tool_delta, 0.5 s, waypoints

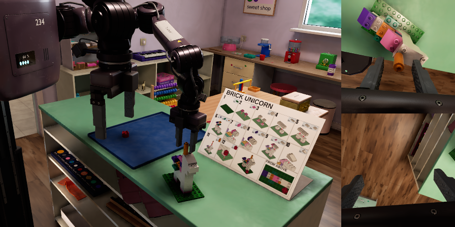R -104 267 584, 0 100 0, 34 0 94, 110. L 70 464 853, 0 100 -1, 77 0 -64, 43. Base. Camera 644, 2 38 92, 100 -5 0

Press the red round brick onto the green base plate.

R500499500 L509470469500505491500 B500500500
